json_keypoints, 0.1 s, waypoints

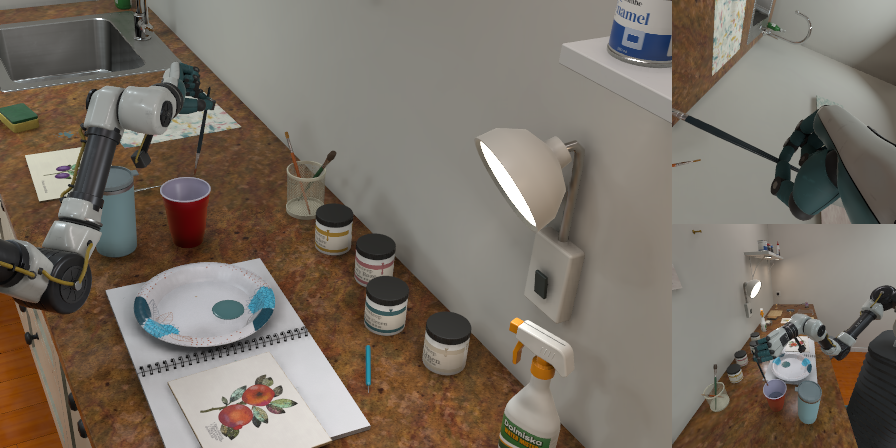R 676 -323 291, 80 -52 -29, 57 81 11, 0, tips 18 38 106, 19 51 108, 7 45 63, -10 42 56, -22 42 51. Camera -711 -987 959, 82 24 -52, 31 -95 4
{"arm": {"points": [580.1, -260.1, 325.8, 670.7, -331.0, 290.2, 682.1, -314.7, 292.3], "thumb": [17.9, 37.9, 106.3], "index": [19.2, 50.7, 107.9], "middle": [6.8, 44.6, 62.5], "ring": [-10.4, 42.4, 56.2], "little": [-21.9, 41.9, 50.9]}}

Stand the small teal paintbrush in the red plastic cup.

{"arm": {"points": [570.3, -254.8, 265.4, 660.6, -325.8, 229.1, 672.3, -309.4, 231.8], "thumb": [19.4, 46.6, 100.7], "index": [21.4, 42.2, 102.2], "middle": [6.8, 44.7, 62.5], "ring": [-10.6, 42.6, 55.9], "little": [-21.1, 40.6, 52.1]}}
